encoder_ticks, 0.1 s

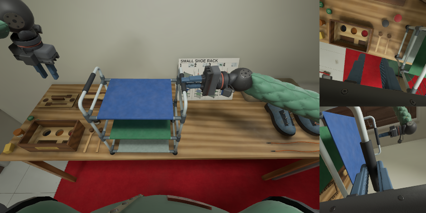R joints 46 66 -58 133 144 -29 -162, 538 -94 1211, 1 100 -8, 0 8 100, 17. L joints 110 78 -101 131 -89 99 -129, 560 423 1230, 5 15 -99, -1 -99 -15, 30. Torso joints 802. Base. Head 0 50. Camera 134 1 1560, 63 0 -77, 0 -100 0
2576,2800,1390,3566,3691,1714,202,17,3295,2935,904,3534,1034,3176,582,30,802,0,0,2048,2048,2621

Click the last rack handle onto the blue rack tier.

2571,2797,1401,3566,3676,1706,221,38,3296,2935,905,3534,1036,3177,582,30,802,0,0,2048,2047,2621
